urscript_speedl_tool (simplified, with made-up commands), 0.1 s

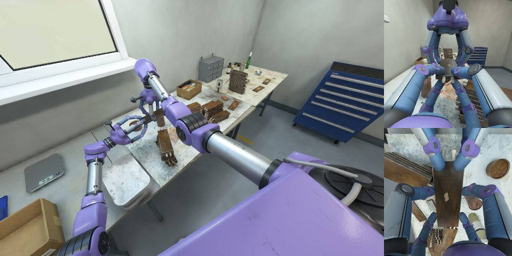R -225 490 649, 0 100 0, -2 0 100, 86, tips 0 -53 178, 53 2 178, 2 53 178, -53 -1 178. L -297 500 576, 69 -10 72, 46 -70 -54, 29, tips 0 23 179, 25 0 179, 0 -25 179, -25 0 179. Head -26 44. Camera 734, 0 69 73, 100 0 0

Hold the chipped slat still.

right: speedl(in_tool([0.000, 0.000, 0.000, 0.00, 0.00, 0.00]), a=5)
right: rq_move(162)
right: set_thumb([0.000, 0.000, 0.000])
right: set_index([0.000, 0.000, 0.000])
right: set_middle([0.000, 0.000, 0.000])
right: set_ring([0.000, 0.000, 0.000])
left: speedl(in_tool([-0.002, -0.006, 0.058, 0.00, 0.00, 0.00]), a=5)
left: rq_move(223)
left: set_thumb([0.000, -0.038, -0.017])
left: set_index([-0.053, 0.000, -0.029])
left: set_middle([0.000, 0.054, -0.029])
left: set_ring([0.054, 0.000, -0.029])
set_head([0.00, 0.00])
